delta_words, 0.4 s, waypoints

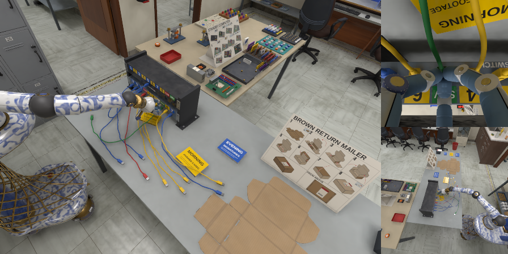R -118 856 846, 48 71 52, -39 -35 85, 1, tips 0 -11 146, 10 1 146, -3 2 145. Base. Camera 944, 6 77 64, 100 -8 0

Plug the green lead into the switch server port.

R right 10 down 4 away 10 tipaway 1 ccw 1 close 1t500507497i490499496m504498498 B500500501
